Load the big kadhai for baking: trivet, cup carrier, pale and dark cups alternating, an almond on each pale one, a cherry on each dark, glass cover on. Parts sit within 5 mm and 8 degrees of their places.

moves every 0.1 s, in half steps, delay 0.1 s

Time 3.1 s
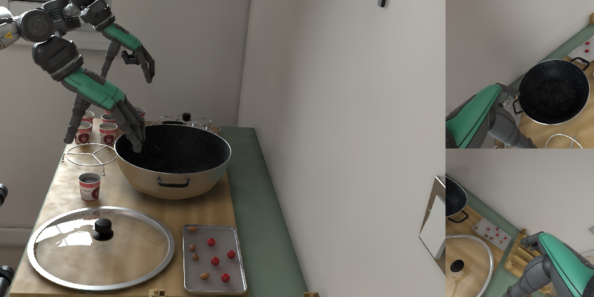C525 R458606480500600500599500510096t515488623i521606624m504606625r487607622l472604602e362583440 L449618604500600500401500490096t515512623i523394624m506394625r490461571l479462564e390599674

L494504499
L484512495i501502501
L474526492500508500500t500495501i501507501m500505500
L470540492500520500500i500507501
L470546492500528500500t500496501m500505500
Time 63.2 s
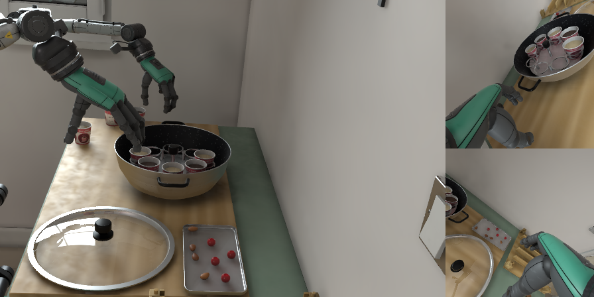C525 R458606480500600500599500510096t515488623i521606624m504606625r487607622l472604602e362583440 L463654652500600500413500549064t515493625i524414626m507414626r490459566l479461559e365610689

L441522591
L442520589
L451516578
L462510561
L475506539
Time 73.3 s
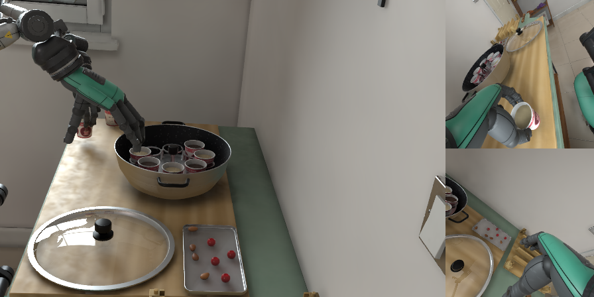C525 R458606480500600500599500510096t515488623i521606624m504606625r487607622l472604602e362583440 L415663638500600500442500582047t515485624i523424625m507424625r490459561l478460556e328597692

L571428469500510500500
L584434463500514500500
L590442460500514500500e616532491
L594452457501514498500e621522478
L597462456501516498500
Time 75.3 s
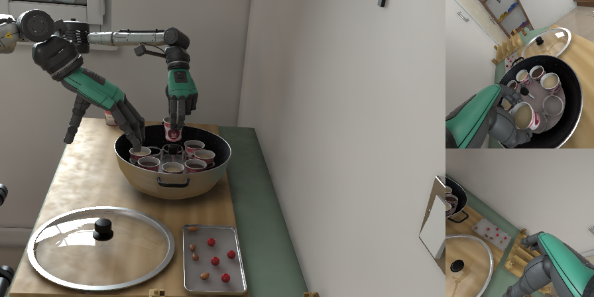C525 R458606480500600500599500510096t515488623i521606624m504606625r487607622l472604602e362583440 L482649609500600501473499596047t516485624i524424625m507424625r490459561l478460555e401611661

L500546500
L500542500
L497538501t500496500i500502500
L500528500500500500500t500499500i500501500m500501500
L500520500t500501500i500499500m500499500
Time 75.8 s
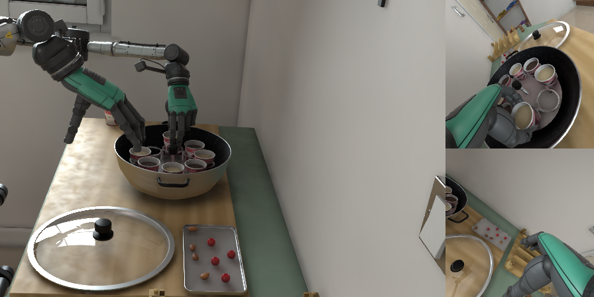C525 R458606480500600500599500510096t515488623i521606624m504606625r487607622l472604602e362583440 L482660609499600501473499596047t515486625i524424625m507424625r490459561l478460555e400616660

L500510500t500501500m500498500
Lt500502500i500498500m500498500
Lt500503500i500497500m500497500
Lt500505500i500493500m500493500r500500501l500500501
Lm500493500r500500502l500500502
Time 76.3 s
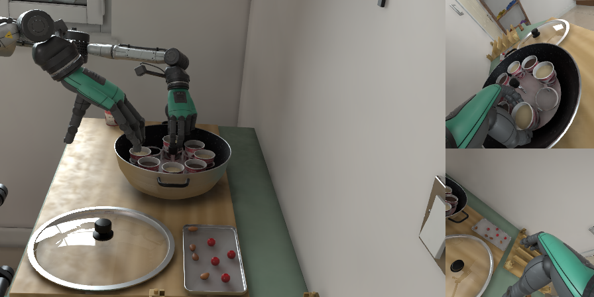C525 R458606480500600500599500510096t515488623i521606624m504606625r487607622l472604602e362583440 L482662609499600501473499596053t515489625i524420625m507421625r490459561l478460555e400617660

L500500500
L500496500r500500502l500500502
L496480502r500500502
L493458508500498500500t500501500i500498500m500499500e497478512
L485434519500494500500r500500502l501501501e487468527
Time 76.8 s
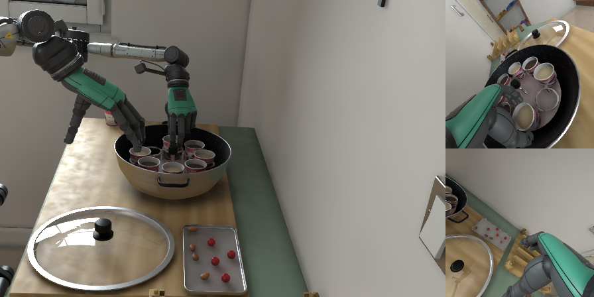C525 R458606480500600500599500510096t515488623i521606624m504606625r487607622l472604602e362583440 L481659609499600501473499596062t515492625i524415625m507415625r490459564l478460558e400616660

L476418530500488500500r500501501e477468540
L461420547500482500500r500501501e459472555
L449434565500480500500e444478565
L439458578500478500500e427486571
L433488584499476502500e416496569
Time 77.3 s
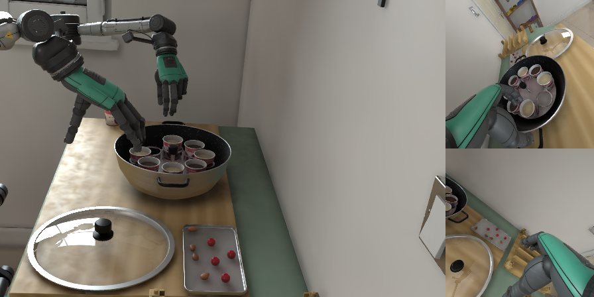C525 R458606480500600500599500510096t515488623i521606624m504606625r487607622l472604602e362583440 L472640621500600501460499591064t515493625i524414625m507414625r490460566l479461559e391609672

L434508587499476502500e407496564
L434520587499476502500
L433530584499474502500
L433534584500474500500
L434538582502474501500
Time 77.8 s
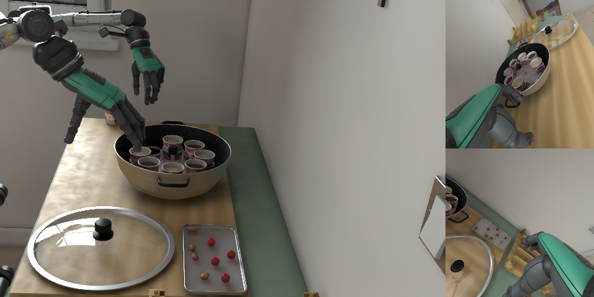C525 R458606480500600500599500510096t515488623i521606624m504606625r487607622l472604602e362583440 L454645644500600500439500579064t515493625i524414625m507414625r490460566l479461559e366608689

L436538583502476501500
L437538581500476500500
L437538581500478500500
L437536581499480502500
L440530576499482502500
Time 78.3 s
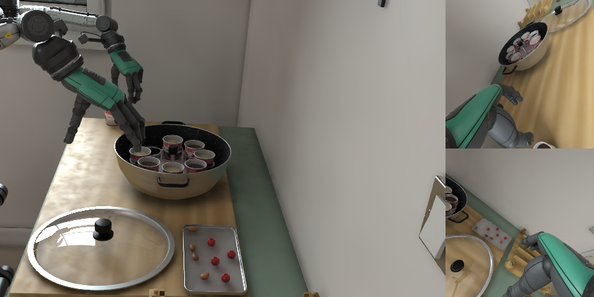C525 R458606480500600500599500510096t515488623i521606624m504606625r487607622l472604602e362583440 L437655667500600500423500564064t515493625i524414625m507414625r490460566l479461559e339602694

L451522562500486500500
L465514545500490500500
L482508524
L495504509502498501500
hold
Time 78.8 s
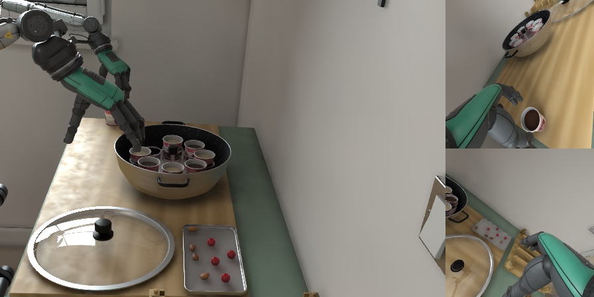C525 R458606480500600500599500510096t515488623i521606624m504606625r487607622l472604602e362583440 L427659679500600500417500556064t515493625i524414625m507414625r490460566l479461559e326596692

hold
L498512499
L500528500
L501540498
L501542498t500498500i500503500m500503500
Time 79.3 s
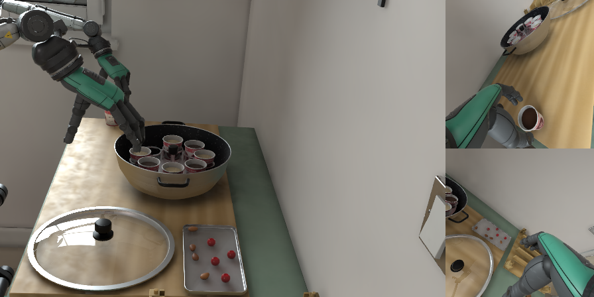C525 R458606480500600500599500510096t515488623i521606624m504606625r487607622l472604602e362583440 L427663679500600501417499556064t515493625i524414625m507414625r490460566l479461559e327596692

L500536500t500492500i500508500m500508500
L500524500t500489500i500512500m500512500
L500512500t500489500i500512500m500512500
Lt500499500i500512500m500505500
Lt500498499i499500499m500500499r500500499
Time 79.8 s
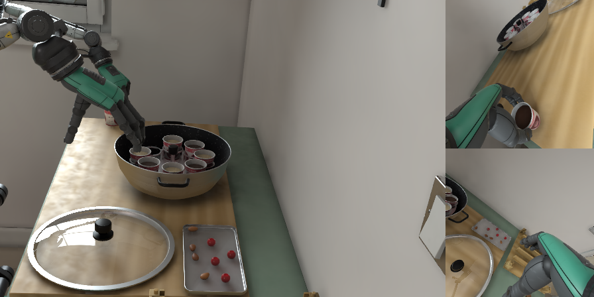C525 R458606480500600500599500510096t515488623i521606624m504606625r487607622l472604602e362583440 L427670679500600501417499556047t515486625i524424626m507424626r490460566l479461559e329597693

Lt500496499i499499499r500500497l500500498
L498498499
L502488497t501494500i500502500m500502500r500500497l500500497
L505474491r500499498
L511454476
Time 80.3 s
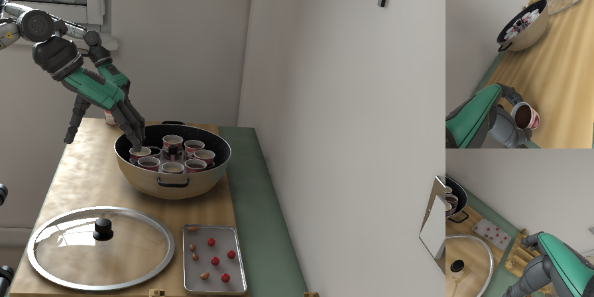C525 R458606480500600500599500510096t515488623i521606624m504606625r487607622l472604602e362583440 L427669679500600501417499556047t515485624i524423625m507423625r490460562l479461556e329597693

L520440461
L530432444
L538432430
L542438418
L544446412498502499500
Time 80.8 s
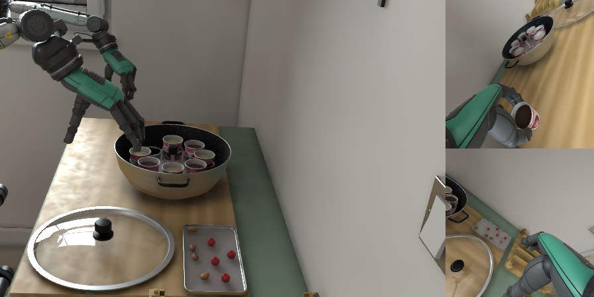C525 R458606480500600500599500510096t515488623i521606624m504606625r487607622l472604602e362583440 L435653665500600501417499556047t515485624i524423625m507423625r490459562l479461556e333598693

L546456409
L548462408
L549466406e589522489
L549472403e591516483
L550478402e592514477
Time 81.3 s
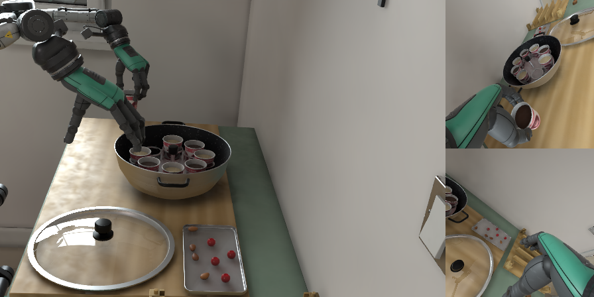C525 R458606480500600500599500510096t515488623i521606624m504606625r487607622l472604602e362583440 L448642640500600500418500557047t515485624i524423625m507423625r490459562l479461556e352606693

L550486402
L551490403
L550496402
L547508407
L542518416
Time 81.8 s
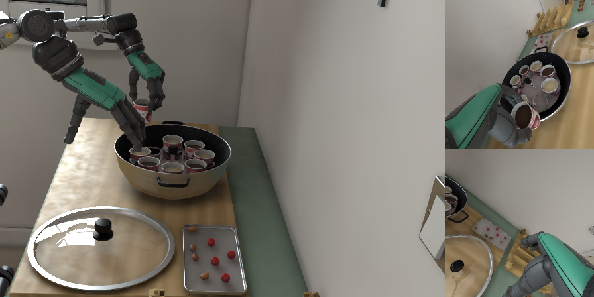C525 R458606480500600500599500510096t515488623i521606624m504606625r487607622l472604602e362583440 L461640613499600500418500557047t516485624i524423625m507423625r490459562l479461556e378610683

L531530439
L519534463
L508524486
hold
L497500501
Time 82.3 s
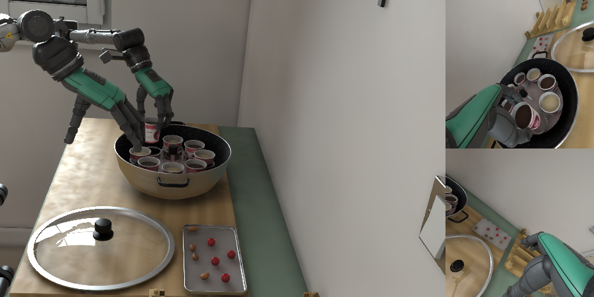C525 R458606480500600500599500510096t515488623i521606624m504606625r487607622l472604602e362583440 L467647601500600500418500557047t516485624i524423625m507423625r490459562l479461556e389613674

hold
L500502500
L502514501t499496500i499503500r499500499l500499499
L501528503500498500500e497502501
L499538502
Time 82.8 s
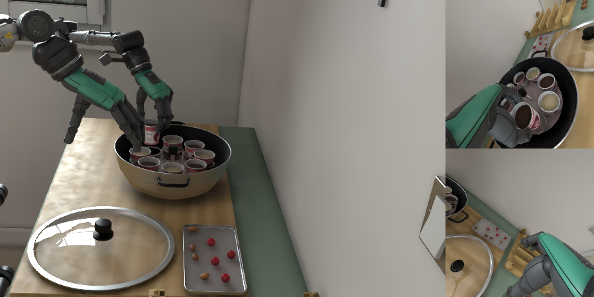C525 R458606480500600500599500510096t515488623i521606624m504606625r487607622l472604602e362583440 L467649601500600500418500557047t515485625i524423626m507423625r490459561l478460555e389614674

L500542500
L500544500
L500538500i500502500
L500530500t500499500i500501500m500501500
L500520500t500501500i500499500m500499500
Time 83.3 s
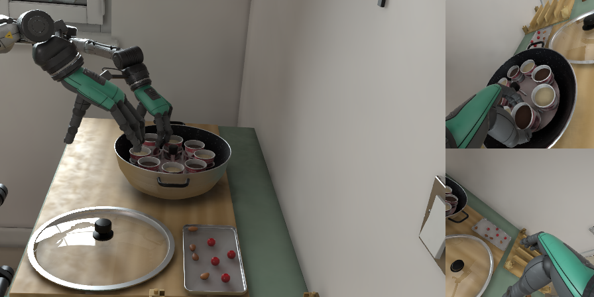C525 R458606480500600500599500510096t515488623i521606624m504606625r487607622l472604602e362583440 L467660601500600500417500556047t514486625i524423626m507423625r490459561l478460555e387617674

L500510500t500502500m500498500
Lt500502500i500498500m500498500
Lt500502500i500497500m500497500
L499500502t500505500i500493500m500494500r500500501l500500501
Li500493500m500494500r500500502l500500502
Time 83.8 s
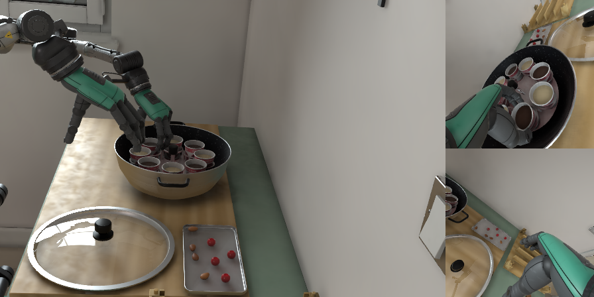C525 R458606480500600500599500510096t515488623i521606624m504606625r487607622l472604602e362583440 L467662601500600500417500556053t514489625i524420626m507420626r490459561l478460555e387618674

Lt501503500
L500496500r500500502l500500502
L499480502r500500502
L497462505r500500502
L495440516502494501500r500500502l501500501
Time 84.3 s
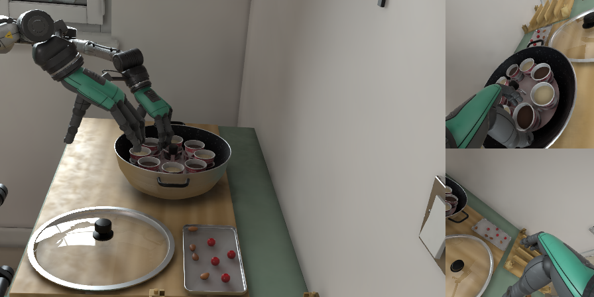C525 R458606480500600500599500510096t515488623i521606624m504606625r487607622l472604602e362583440 L467659602500600500417500556063t515492625i524414626m507415625r490459564l478460558e387618674

L494422527502488501500t500499500
L491416543500484500500
L486422561500480500500l500501501e471462530
L482434575499478502500
L481446586499476502500
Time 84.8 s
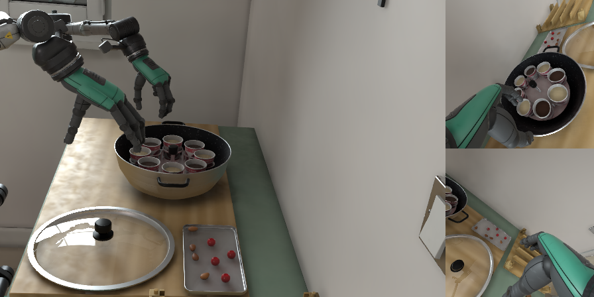C525 R458606480500600500599500510096t515488623i521606624m504606625r487607622l472604602e362583440 L465639613500600500410500544062t515492625i524414626m507415625r490459566l478460559e383610679

L478460594500476500500
L478472598502474501500
L477482600502474501500l501500500
L477490600500474500500
L478496603500474500500
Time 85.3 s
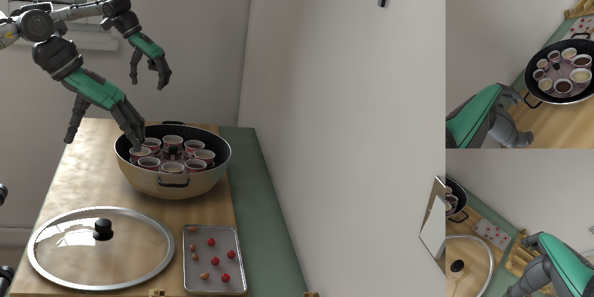C525 R458606480500600500599500510096t515488623i521606624m504606625r487607622l472604602e362583440 L459631639500600500403500522062t515492625i524414626m507415625r490459566l478461559e368606688

L478500603502476501500
L479502601502476501500
L477506600500476500500
L478506598500478500500
L480506590502482501500
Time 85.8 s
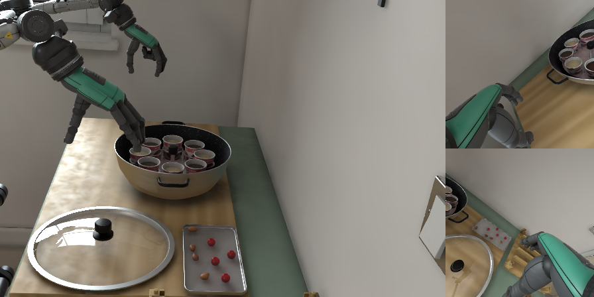C525 R458606480500600500599500510096t515488623i521606624m504606625r487607622l472604602e362583440 L453632666500600500400500500062t515492625i524414626m507415625r490459566l479461559e352603693

L484506572502486501500
L488504553500490500500
L493502528
hold
hold
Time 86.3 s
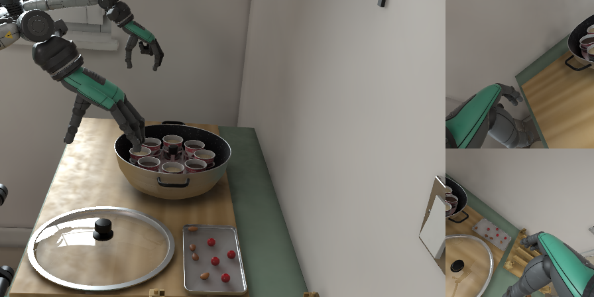C525 R458606480500600500599500510096t515488623i521606624m504606625r487607622l472604602e362583440 L449633681500600500400500490062t515492625i524414626m507415625r490459566l479461559e344602694

hold
B501501505
B503504518
B506508535
B509512551
B510515560
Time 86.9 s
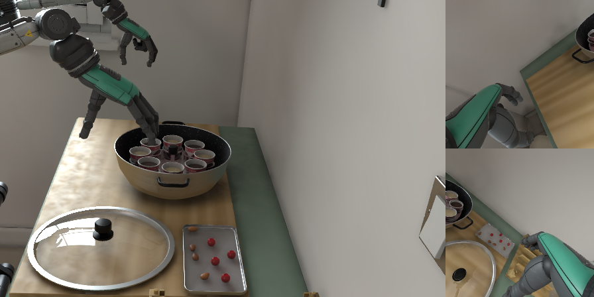C525 R465606491500600501598500517096t515488623i521606624m504606625r487607622l472604602e369583444 L442632690500600500401500483062t515492625i524414626m507415625r490459566l479461559e338602696

B510515562
B510513556
B508510544
B504506527
hold
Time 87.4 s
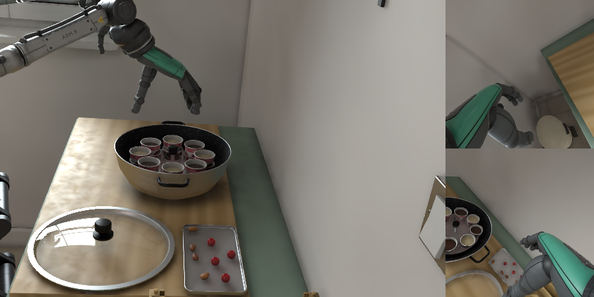C525 R481606527500600500593500536096t515488623i521606624m504606625r487607622l472604602e397583461 L419633718500600500407500464062t515492625i524414626m507415625r490459566l479461559e315602702

hold
hold
hold
hold
hold
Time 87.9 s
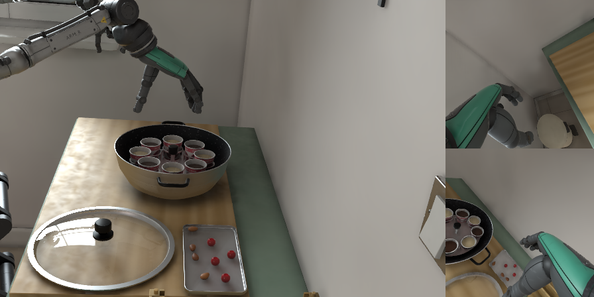C525 R481606527500600500593500537096t515488623i521606624m504606625r487607622l472604602e399583463 L418633718500600500407500464062t515492625i524414626m507415625r490459566l479461559e313602702

hold
hold
hold
Ri499500500m500496500
Ri497500500m500476497r500484501l500495502
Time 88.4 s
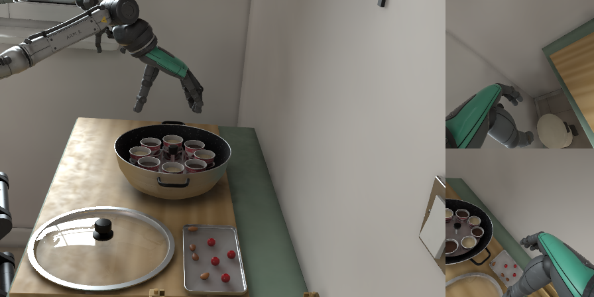C525 R481606527500600500593500537096t515488623i521606624m504606625r487607622l472604602e399583463 L418633718500600500407500464062t515492625i524414626m507415625r490459566l479461559e313602702

Ri496500500m501450480r500456492l502471507
Ri495500500m502446456r502439465l506443491
Rm502467457r503454448l507443463
Rm501489475l504469455
Rm500498493l501493468
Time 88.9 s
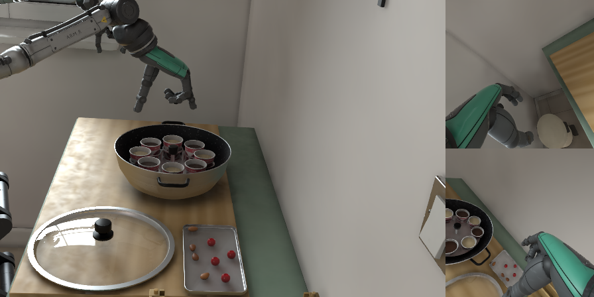C525 R481606527500600500593500537072t515488623i515605624m506545581r490540579l479539581e399583463 L418633718500600500407500464062t515492625i524414626m507415625r490459566l479461559e313602702

Rm500499495l500500490
Rr500501495l501500495
Rr500501496
Rr500500498l500500498
Rr500500499
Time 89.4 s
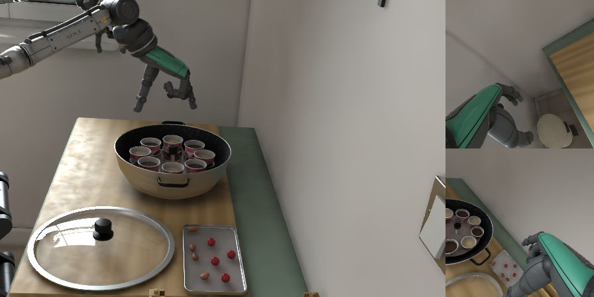C525 R481606527500600500593500537072t515488623i515605624m506544574r490540566l479538560e399583463 L418633718500600500407500464062t515492625i524414626m507415625r490459566l479461559e313602702

hold
R504502493500504500500l500501500
R508506482498512499500e495500497
R515510467497518498500e490496497
R520514454498526496500e487498495
R523518440496532495500e485502494
R525520429496538495500e482502492
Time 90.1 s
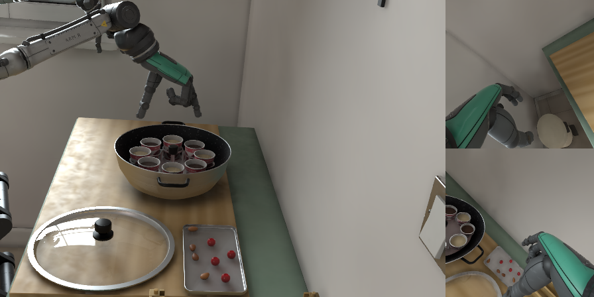C525 R484608521501600499597499525072t515488623i515605624m506544574r490540566l478539559e398583462 L418633718500600500407500464062t515492625i524414626m507415625r490459566l479461559e313601702

R523524421497540494500e480504491
R521524415495542493500e478504490
R517524415496542491500e482506492
R512524419496538491500e480510491
R508522426498534492500e483510493
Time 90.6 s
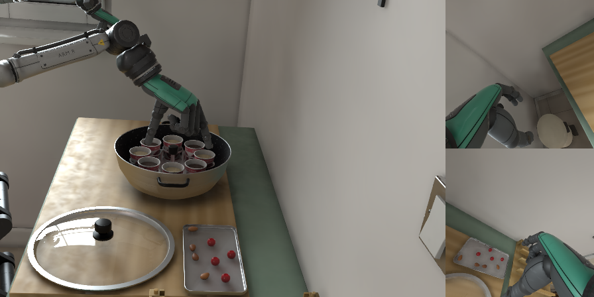C525 R490614500506600495599494488072t515488623i515605624m506544574r490540566l478539559e393585460 L418633718500600500407500464062t515492625i524414626m507415625r490459566l479461559e313601702

R506522437498530492500e485508494
R504518449497524494500e487506495
R502512464498516496500e493506496
R500506479499508497500e497506498
hold
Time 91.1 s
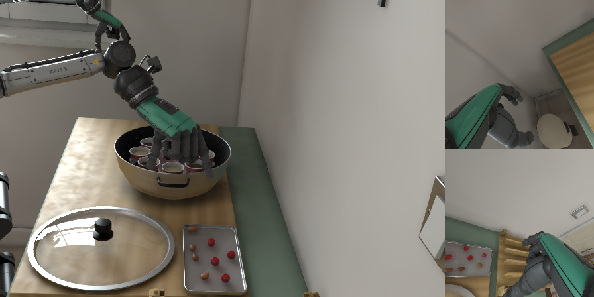C525 R492619485510599492593487465072t515488623i515605624m506544574r490540566l478539559e389587458 L418633718500600500407500464062t515492625i524414626m507415625r490459566l479461559e313601702

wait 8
R500500500
hold
hold
hold
hold
hold
R504514500
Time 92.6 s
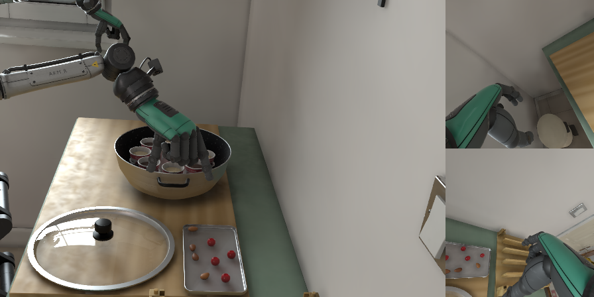C525 R492620484511599491592487464072t515488623i515605624m506544574r490540566l478539559e388587458 L418633718500600500407500464062t515492625i524414626m507415625r490459566l479461559e313602702

R511532502500502500500t500503501i500492502
R519562504502506501500t500508502i500486502
R524584507503512502500t500511501i500484497
R528600507503516502500t500512500i500488493
R528606507503518502500t500509498i500490486
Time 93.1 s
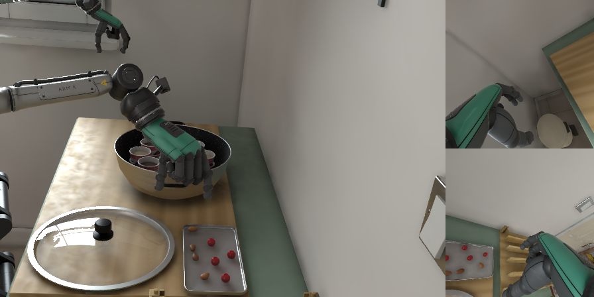C525 R496632485510599492591488460057t515495625i515591625m506544574r490540566l478539559e392590458 L418633718500600500407500464062t515492625i524414626m507415625r490459566l479461559e313602702

R528610507505522503500t500509493i501489486
R528608507505522503500t500512485i501490490
R529606505505520503500t500511485i501490496
R529598505503518502500t501510489i501494499
R527578506502514501500t501510495i501495500
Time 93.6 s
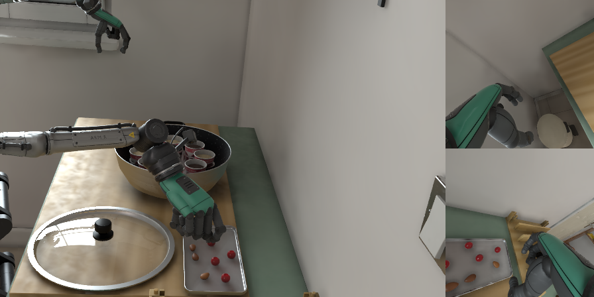C525 R503661487505600496582493443029t516514611i516573608m506544574r490540566l478539559e404606463 L418633718500600500407500464062t515492625i524414626m507415625r490459566l479461559e313602702

R521556508502510501500t501510498
R511528504t500503499i501493498m500500499r500500499l500500499
Rt500497500i500499500m501500500r500500501l501500500
Rt500501500m500500501r500500501
Rt500504499i500497499m500500499r500500499
